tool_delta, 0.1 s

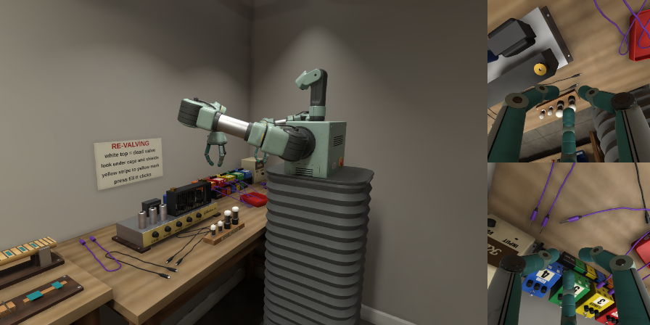R 127 290 1720, -4 100 3, -50 0 -87, 32, tips 0 -24 146, 21 12 147, -21 12 147. L -124 217 1214, 0 100 0, 52 0 86, 31, tips 0 24 147, 20 -12 146, -20 -12 146. Base. Camera 482, 0 17 98, 100 -1 0

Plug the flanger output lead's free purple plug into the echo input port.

R504499559500500500499t500500500i500500501m500500500 L499501500500500500501t500500500i500500500m500500500 B500500500
